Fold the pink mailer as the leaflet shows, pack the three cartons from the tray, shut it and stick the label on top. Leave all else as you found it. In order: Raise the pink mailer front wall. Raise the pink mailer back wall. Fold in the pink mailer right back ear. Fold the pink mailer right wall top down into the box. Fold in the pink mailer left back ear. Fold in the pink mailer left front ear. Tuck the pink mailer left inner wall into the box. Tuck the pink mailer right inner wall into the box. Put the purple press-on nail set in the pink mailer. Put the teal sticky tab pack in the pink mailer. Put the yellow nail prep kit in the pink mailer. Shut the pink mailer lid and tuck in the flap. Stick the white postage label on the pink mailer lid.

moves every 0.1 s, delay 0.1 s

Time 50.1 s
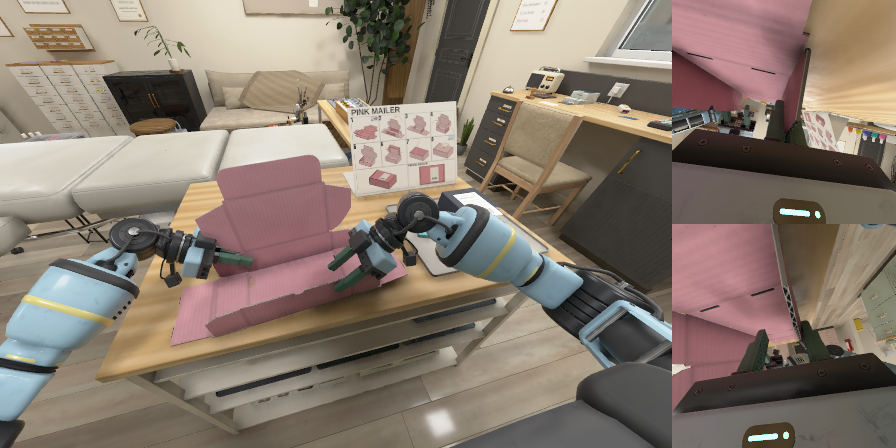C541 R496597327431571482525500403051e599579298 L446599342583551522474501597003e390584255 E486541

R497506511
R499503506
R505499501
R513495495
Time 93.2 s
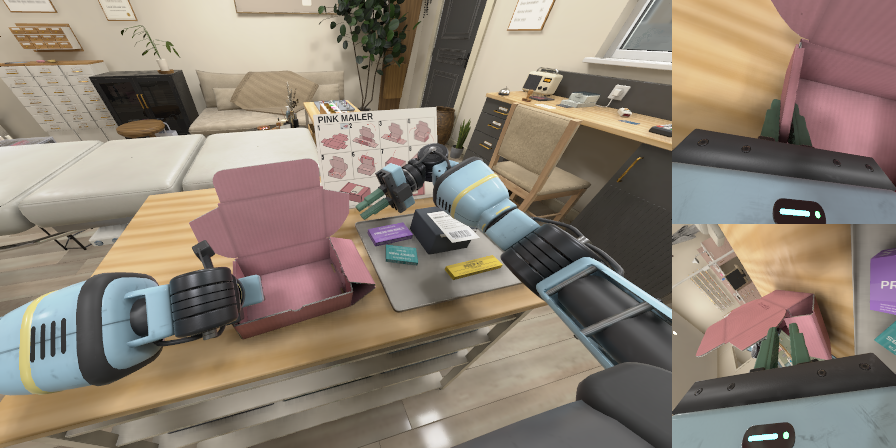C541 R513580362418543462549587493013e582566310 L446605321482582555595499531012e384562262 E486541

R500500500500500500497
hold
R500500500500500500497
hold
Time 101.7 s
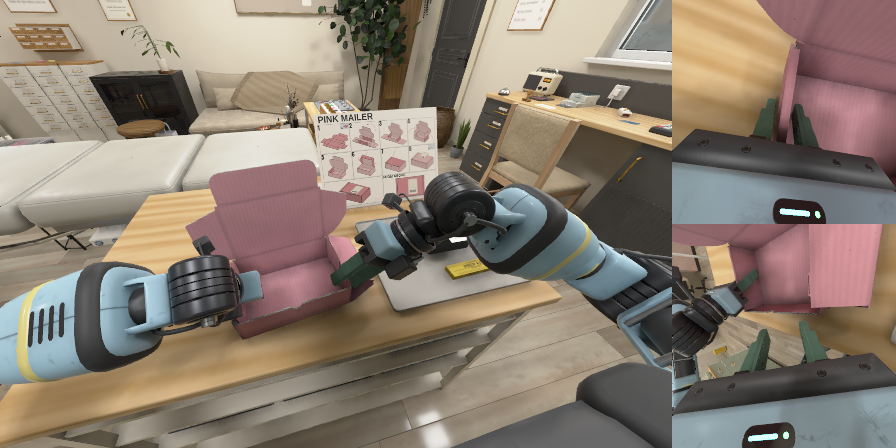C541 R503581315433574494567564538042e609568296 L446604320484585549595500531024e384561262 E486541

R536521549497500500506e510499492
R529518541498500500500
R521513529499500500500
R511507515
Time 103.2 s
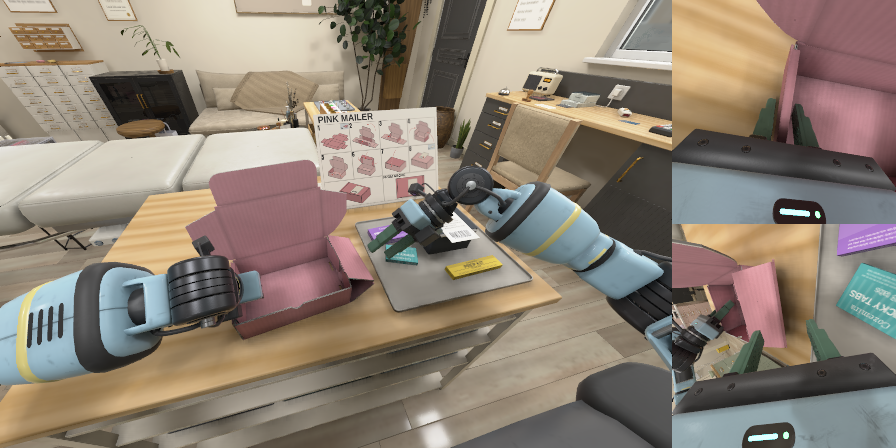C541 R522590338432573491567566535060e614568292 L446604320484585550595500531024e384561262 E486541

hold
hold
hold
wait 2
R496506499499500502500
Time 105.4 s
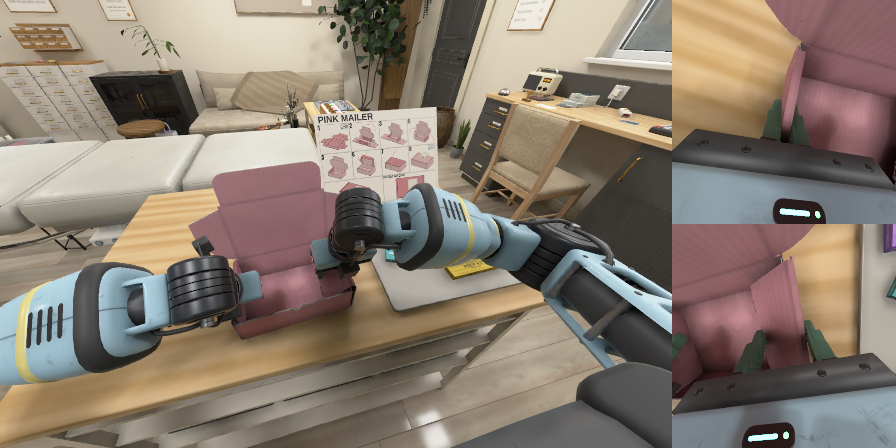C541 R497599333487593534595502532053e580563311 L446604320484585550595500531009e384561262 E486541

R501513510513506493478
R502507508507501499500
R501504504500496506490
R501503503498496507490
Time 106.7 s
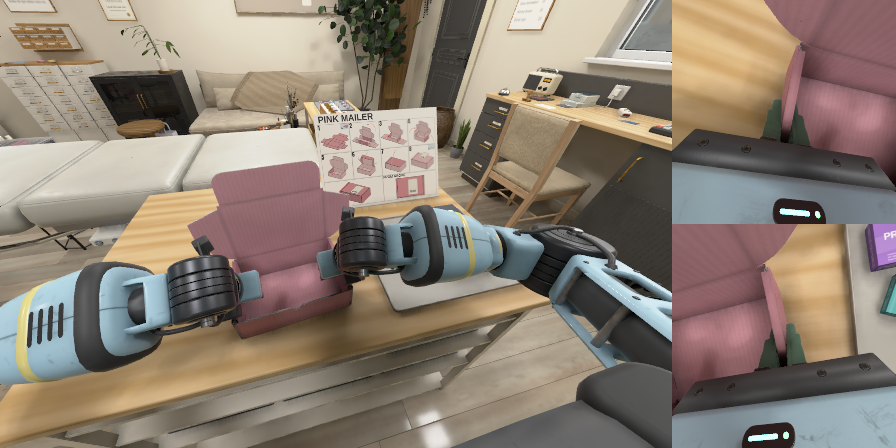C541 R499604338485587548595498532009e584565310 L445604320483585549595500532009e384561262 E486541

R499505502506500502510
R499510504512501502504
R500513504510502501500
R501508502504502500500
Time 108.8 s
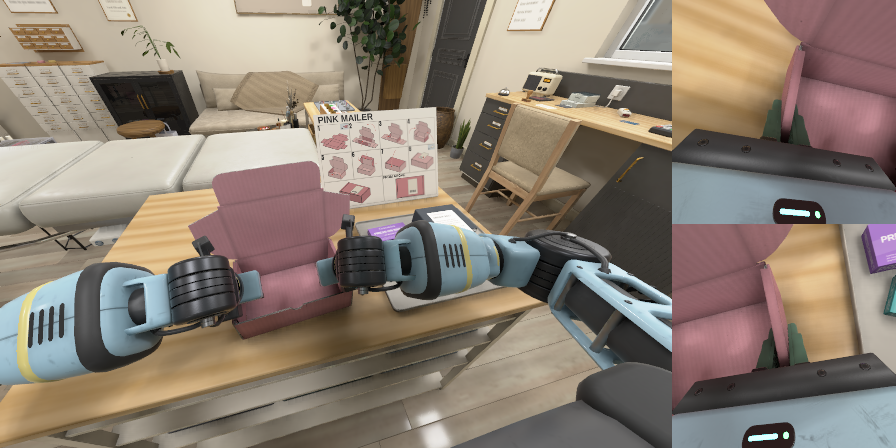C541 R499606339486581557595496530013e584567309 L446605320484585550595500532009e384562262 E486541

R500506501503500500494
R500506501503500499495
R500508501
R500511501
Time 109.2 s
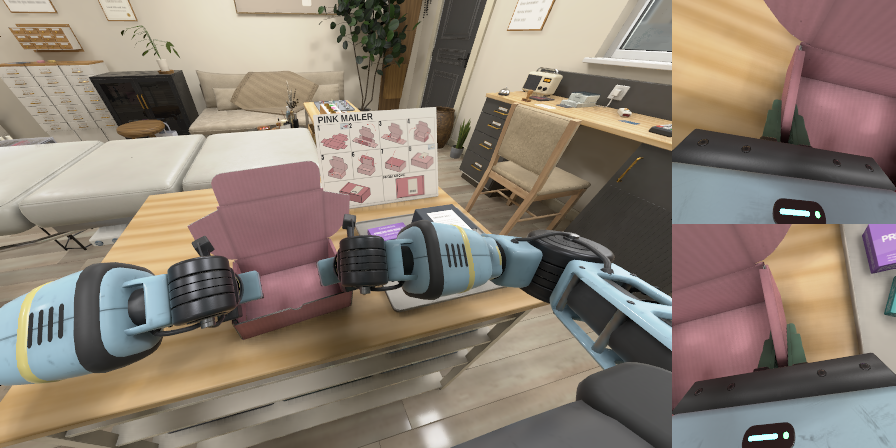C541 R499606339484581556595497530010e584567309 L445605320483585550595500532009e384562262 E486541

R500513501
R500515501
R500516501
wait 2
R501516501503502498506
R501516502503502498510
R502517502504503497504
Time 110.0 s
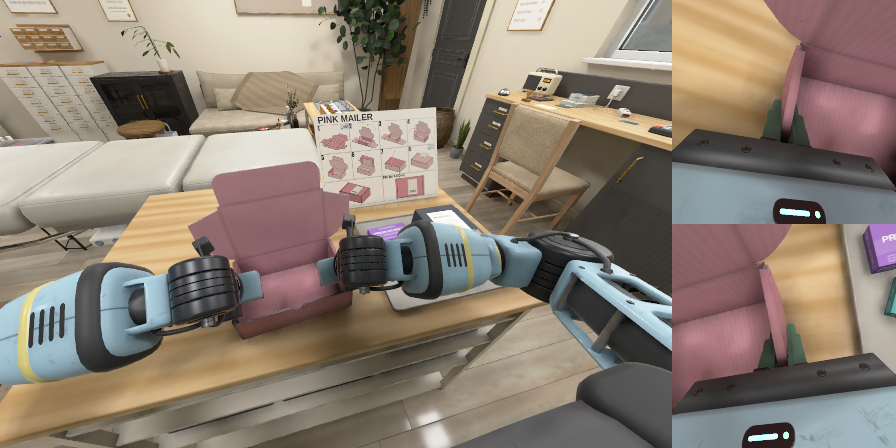C541 R499607339485581556595497530017e584567309 L445605320483585550595500532009e384562263 E486541

R502516502505503497500
hold
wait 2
L500500501499501500521
hold
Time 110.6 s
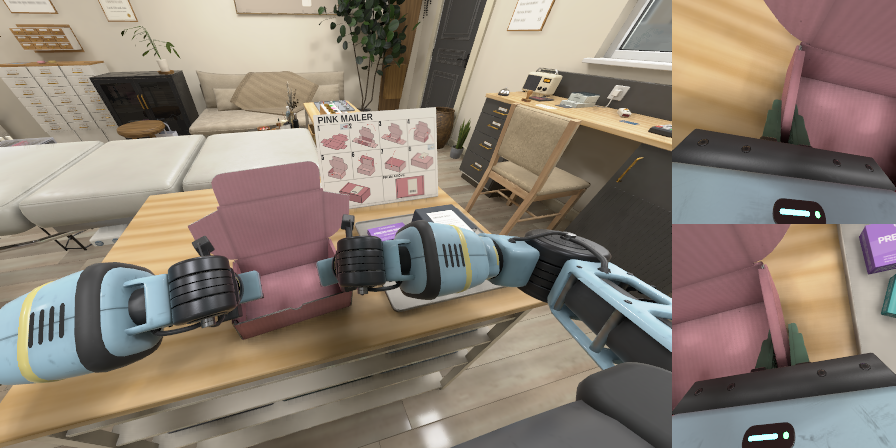C541 R499607340487581557595495529014e583567310 L445605320483585550595500532009e384562263 E486541

hold
L499501501500500500500
hold
hold
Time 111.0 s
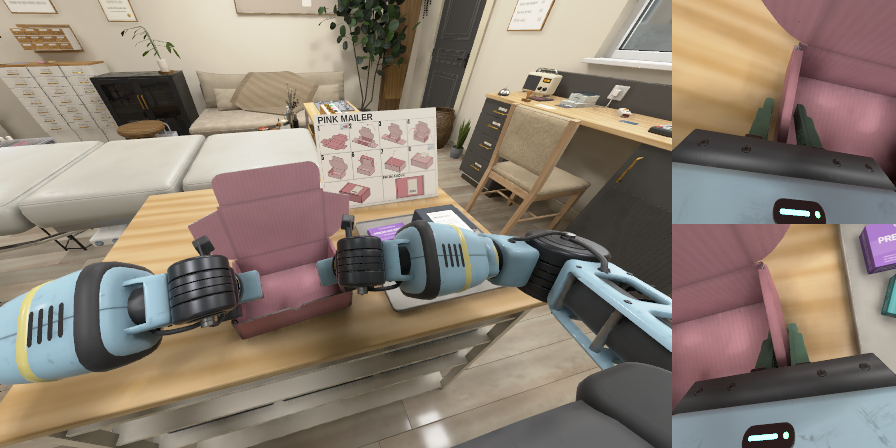C541 R499607340487581557595495529014e583567310 L446604320484585550595500531030e384561263 E486541

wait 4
L499502502
L499502503
hold
hold
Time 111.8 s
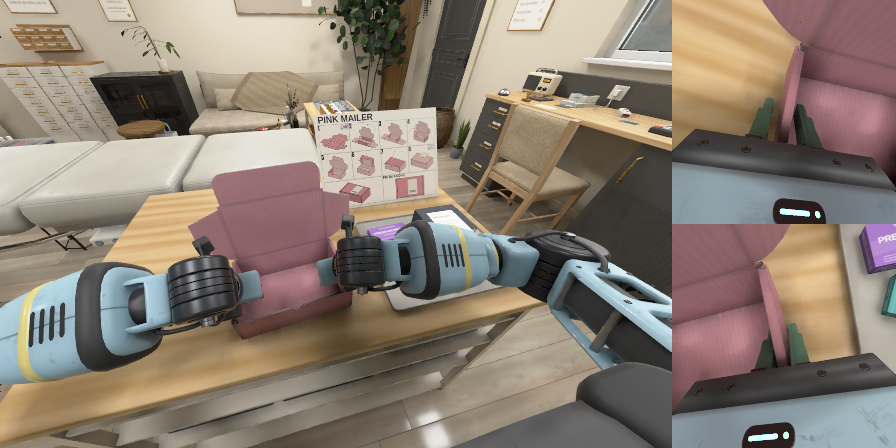C541 R499607340487581557595495529014e583567310 L445605321484585549595500531030e384562262 E486541

hold
L501490496497500499500
L503478490494500498500
L506464484492500496500
L512459479490500493486
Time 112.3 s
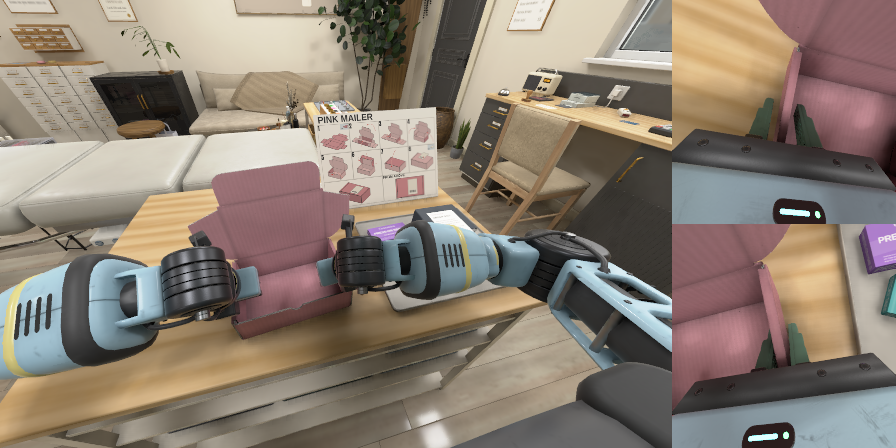C541 R499607339487581557595495529014e583567310 L446601319484587547595500531030e384559263 E486541

L526469475493503486500
L539483472497507477478
L547494472500509472500
L551500476502509471495
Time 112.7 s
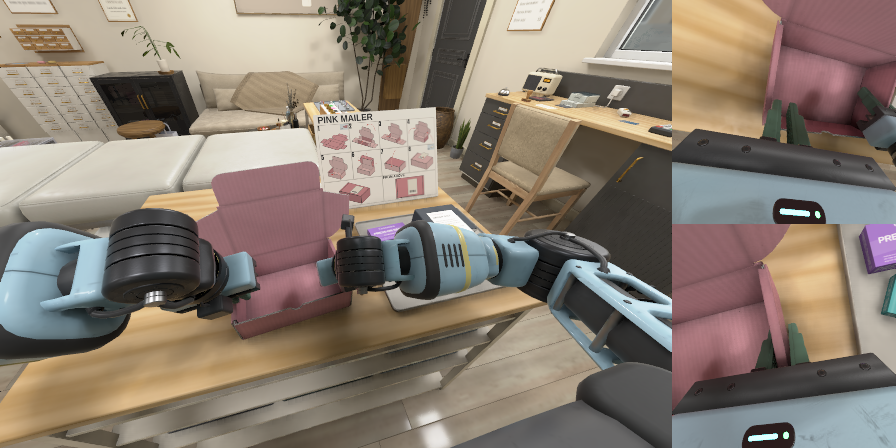C541 R499607339487581557595495529014e583567310 L457587307506592538595483527005e383556263 E486541

L553511487504508474500
L553519499505508477500
L543520505504506482500
L529516507503503488500
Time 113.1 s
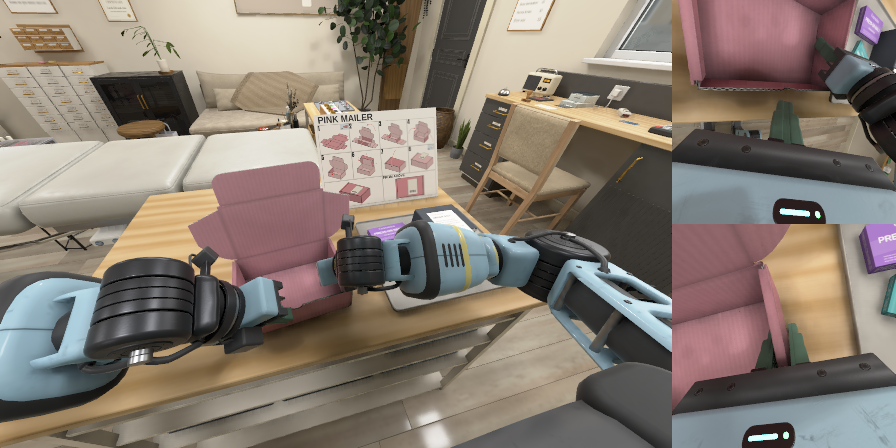C541 R499607340487581557595495529014e583567310 L479590300544581539584448513000e384570259 E486541

L515509505502501494500
hold
hold
L500502501500500499500
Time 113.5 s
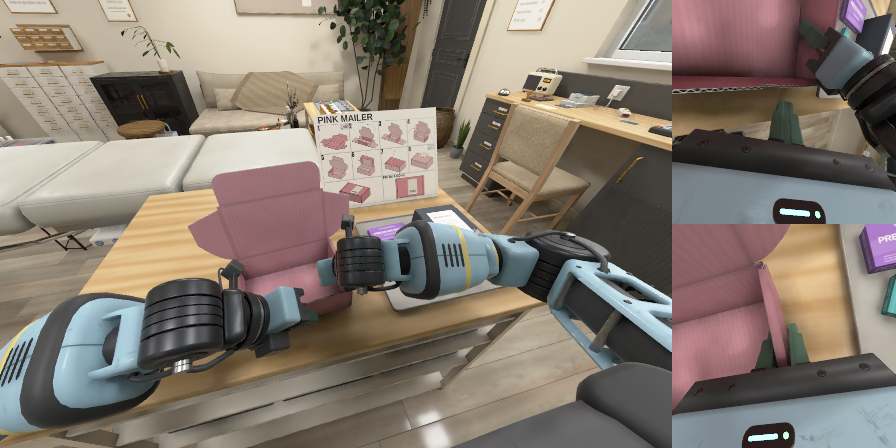C541 R499607340487581557595495529014e583567310 L487594302553575540579439509000e387576259 E486541

hold
L499501502
hold
L498501505
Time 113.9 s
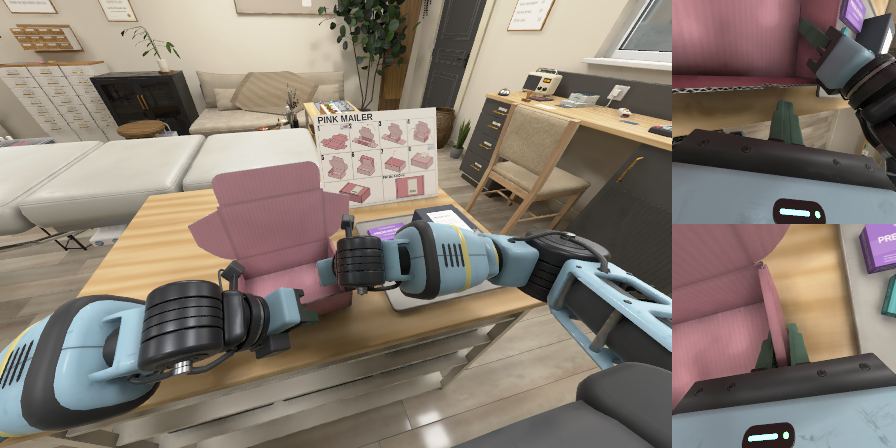C541 R499607340487581557595495529014e583567310 L487594302554574540578438509000e387577258 E486541

L497501508
L496501511
L495502513
L495502512
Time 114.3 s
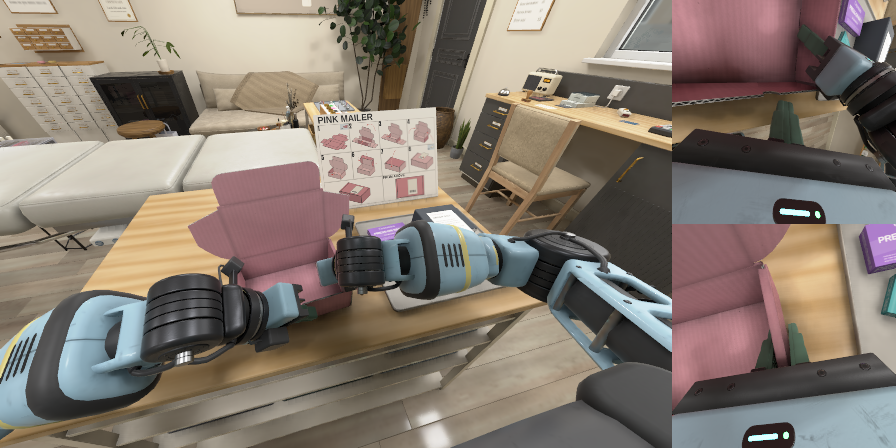C541 R499607340487581557595495529014e583567310 L486594305554574540578438509000e387576258 E486541

L496502509500501500500
L497501507
hold
hold
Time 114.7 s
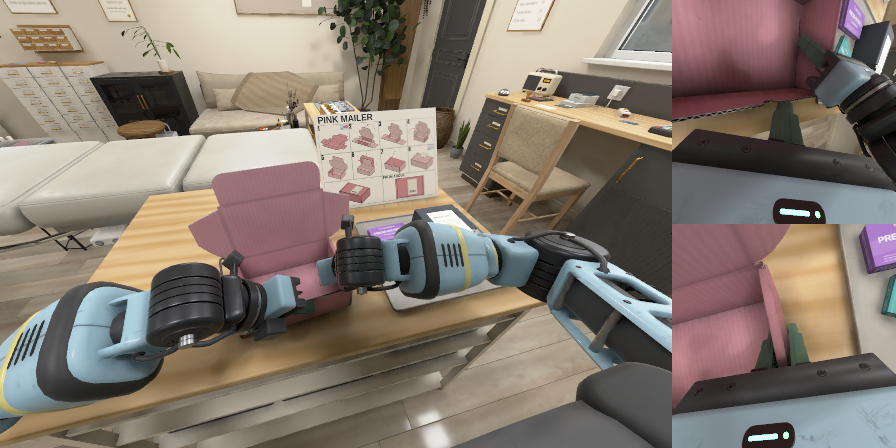C541 R499607340487581557596495529014e583567310 L485594307555574539578438508000e387576258 E486541

L498501504
hold
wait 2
R501510501500501499500
R500504501497500499500
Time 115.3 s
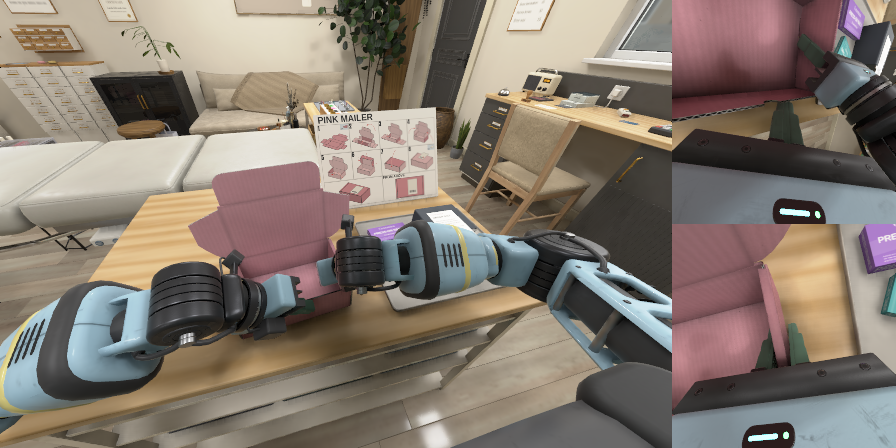C541 R499607340487581557596495529014e583567310 L485594308555574539578438508000e387576258 E486541

R500497502497499500500
R500492501497498501500
R501492500498499501500
R500496500
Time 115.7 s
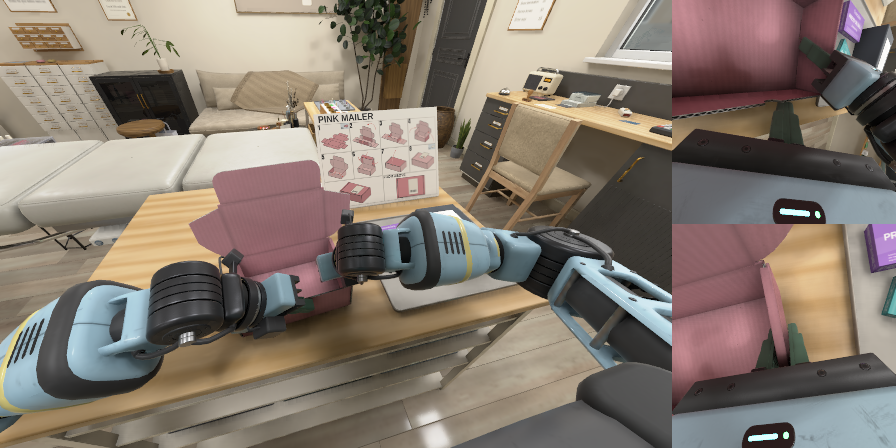C541 R499605339486586550595497531014e584565310 L485594308554574539578438508000e387575258 E486541

hold
hold
R499501501501499502497
R498501501501498503500
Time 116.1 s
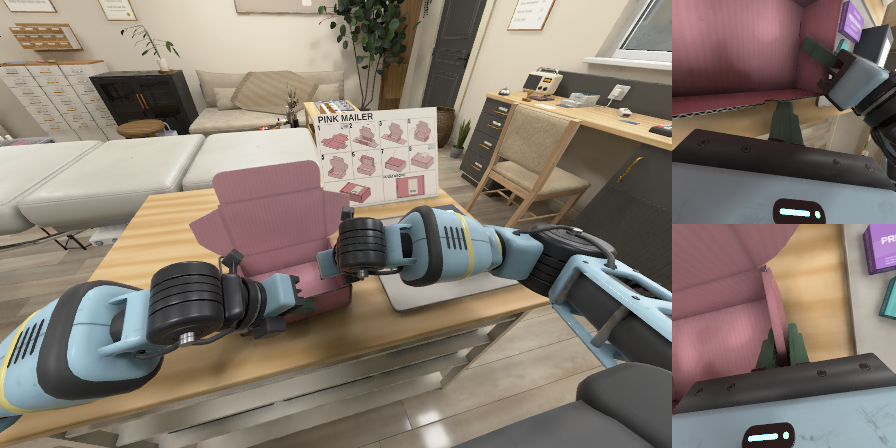C541 R499604339486586549595498531014e584565310 L485594308554574540578438508000e387575258 E486541

R499501500500499502497
R499501500501500501500
R499503500502500501500
R499505500504500502500
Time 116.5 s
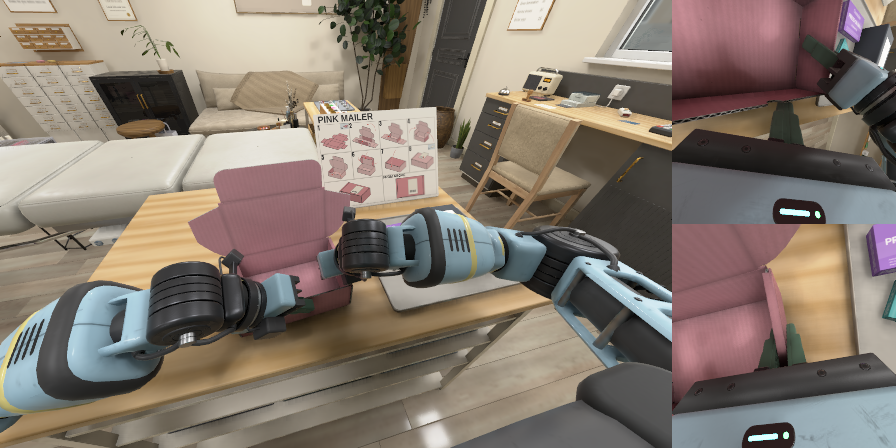C541 R499604339483585550595500532009e585565309 L485594308554574540578438508000e387576258 E486541

R499507500505500502500
R499510500505500502500
R500513500503500501500
R500514500501501499500
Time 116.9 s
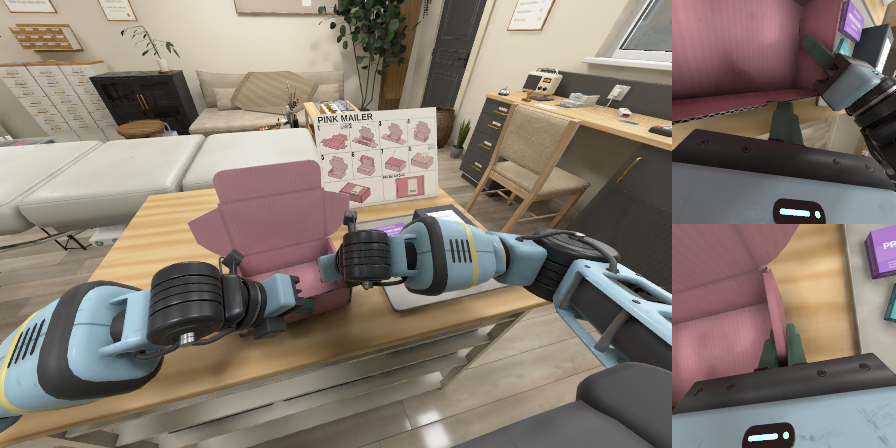C541 R498605340481581556595500533009e585567309 L485594308554574540578438508000e387576258 E486541

R500513500
hold
hold
hold
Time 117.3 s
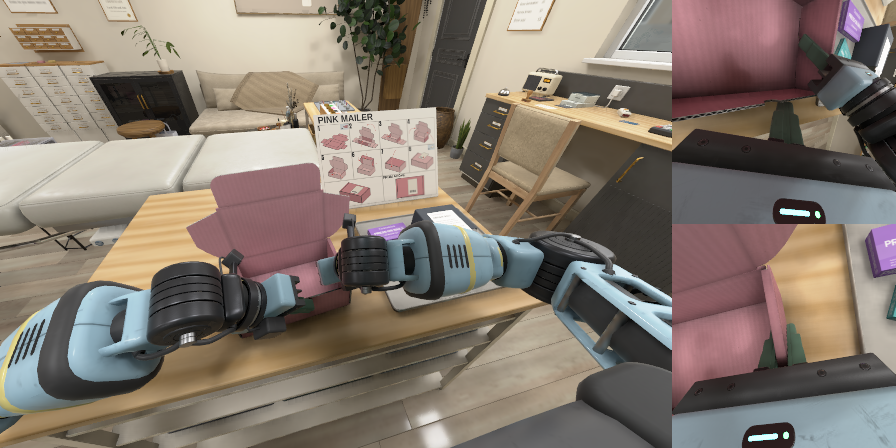C541 R498606340482580557595498532010e585567309 L485594308554574540578438508000e387576258 E486541

hold
R501513500501501499500
R501515501501502499505
R502516501501502498500
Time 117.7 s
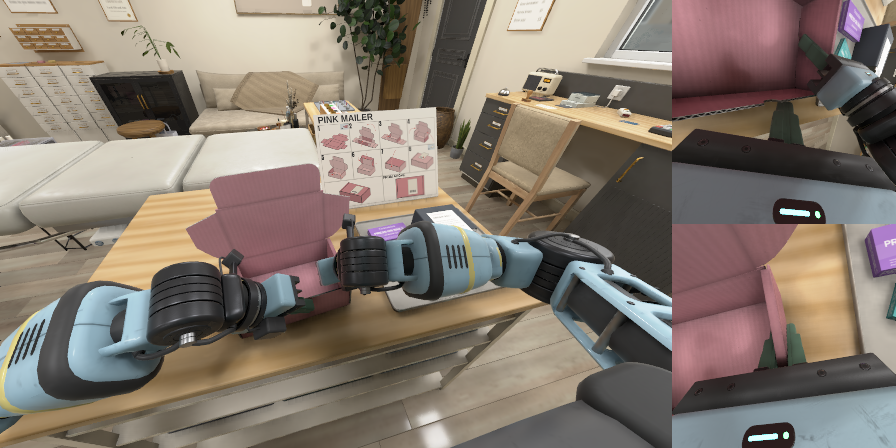C541 R498606340483580557595497531010e584567309 L485594308554574540578438508000e387576258 E486541

R502517501501502498500
hold
hold
hold
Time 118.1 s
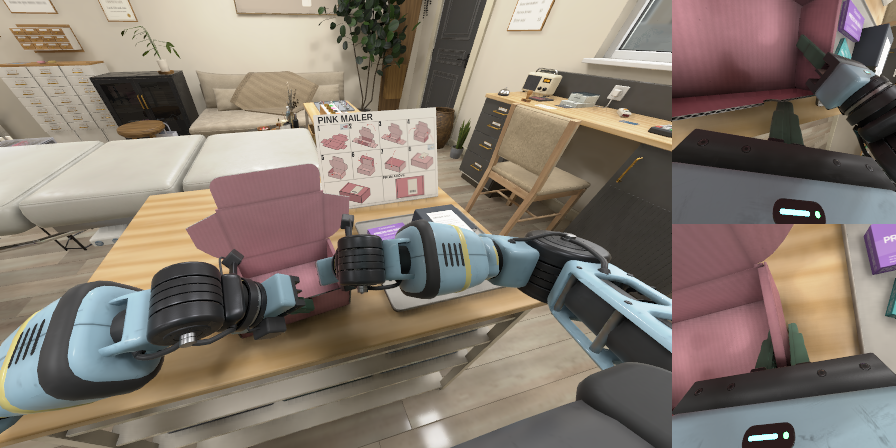C541 R498607340485582556595497531015e583567310 L485594308554574540578438508000e387576258 E486541

R501505501500500500520
R502493499497499501524
R505470492493499500500
R509451484488501498510
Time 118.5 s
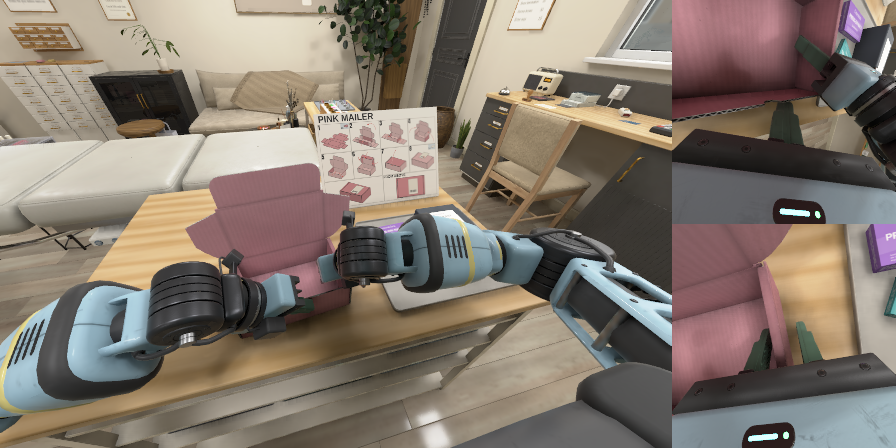C541 R499604338484585550595499532038e584566309 L485594308554574539578438508000e387575257 E486541

R517452491485510498500
R525463505484520500504
R530479520486528502500
R531492528490532504505
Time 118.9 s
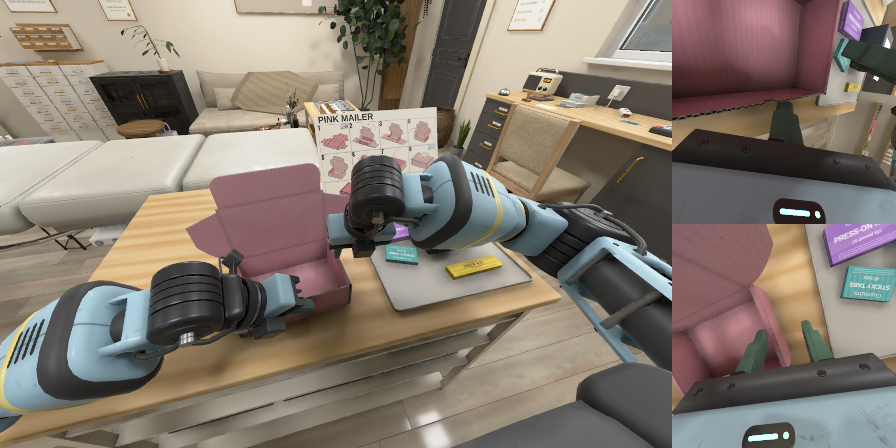C541 R508586337492594533599504512048e585556312 L485594308554574540578438508000e387575258 E486541

R531498531491534504500
R530499531492534503505e509487499
R530499531492534503500e507484500
R529498531492534504505
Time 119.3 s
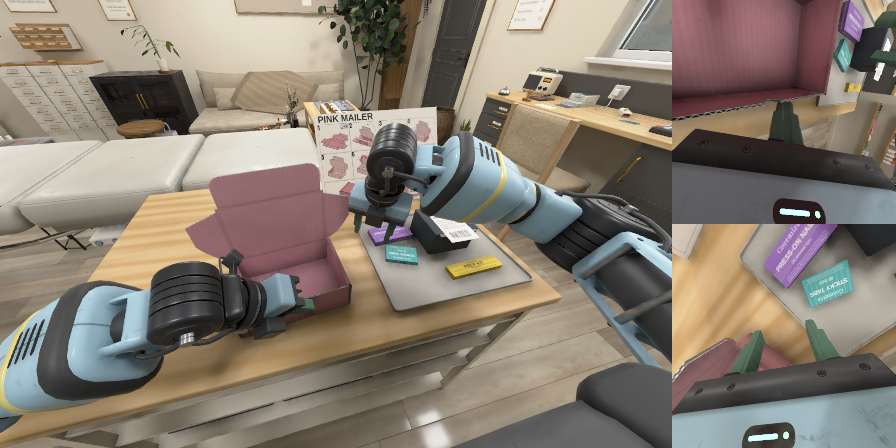C541 R521584350501597522592508461058e589553311 L485594308554574540578438508000e387576258 E486541

R530499532492534504500
R530499531492534504505
R528499531492533504500
R527499530492532503503
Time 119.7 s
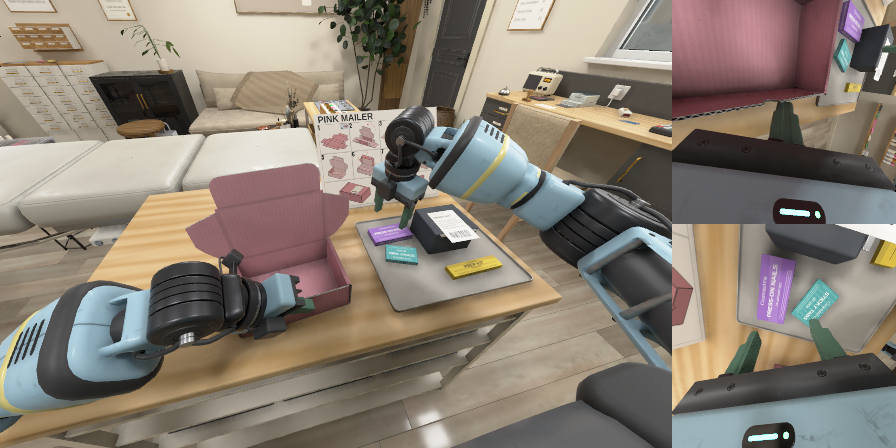C541 R534584363502600509559506420068e590550311 L485594308554574540578438508000e387576258 E486541

R522499524494526502500
R515499517496519502500
R507500509498510501500
R502500503
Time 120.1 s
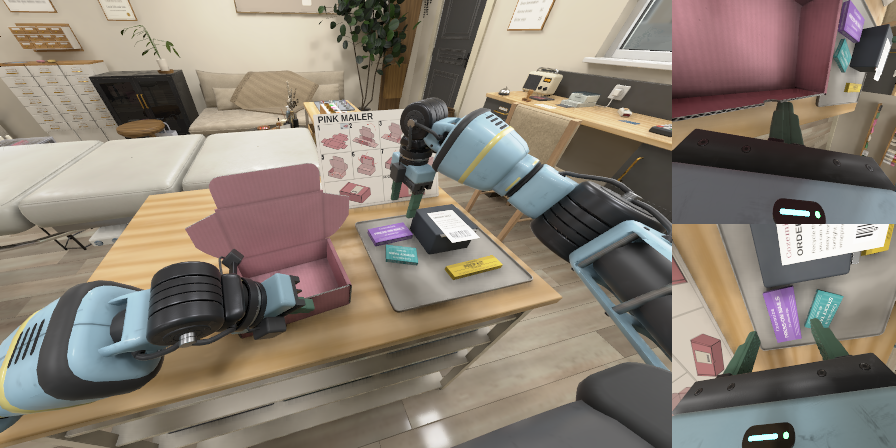C541 R542583372500600499528499404071e586548312 L485594308554574540578438508000e387575258 E486541

hold
hold
R503506500502499494500
R505513501504499489500
R504524500504499489500
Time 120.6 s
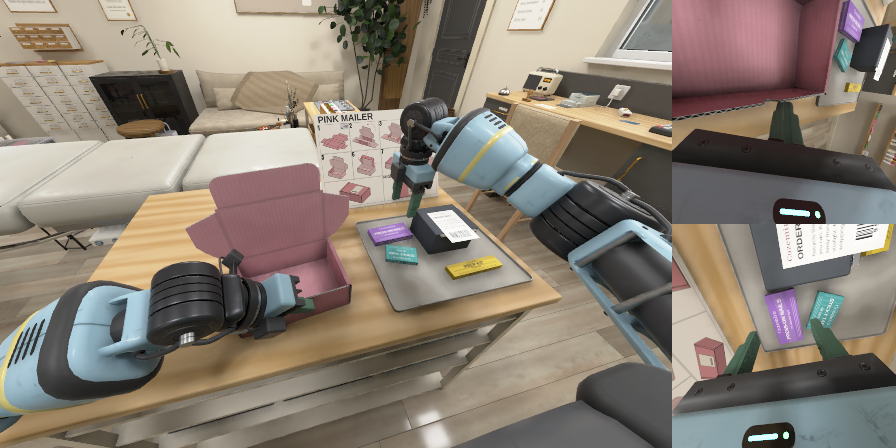C541 R543584373503600500527500404071e585548312 L485594308554574540578438508000e387576258 E486541

R504534500503499491500
R503540500501500495500
R501538500
R500532499
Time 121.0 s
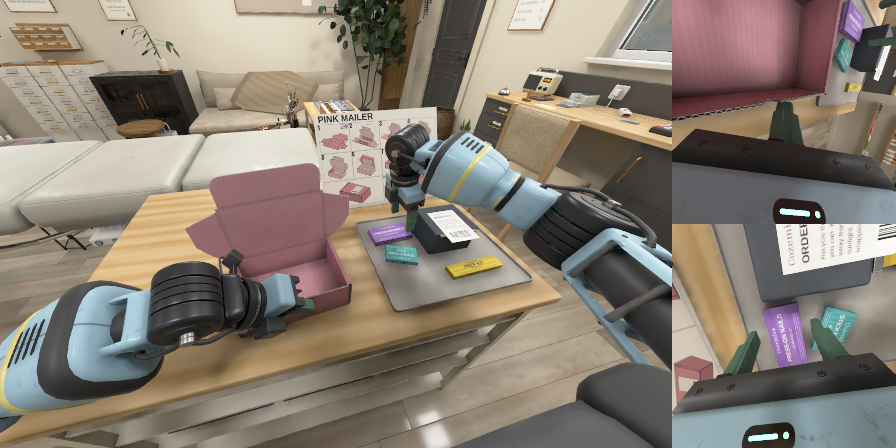C541 R545597373516599505528500404071e585553312 L485594308554574540578438508000e387576258 E486541

R500523499
R500512500
hold
hold
